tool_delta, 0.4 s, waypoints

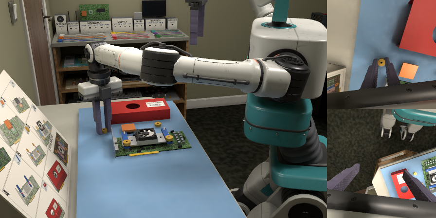R 124 267 1227, 0 100 0, -26 0 -97, 128. L -196 514 971, 0 100 0, 82 0 57, 20. Base. Camera 1393, 0 41 91, 100 0 0

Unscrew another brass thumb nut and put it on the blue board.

R500500500 L500500497500500500512 B500500500
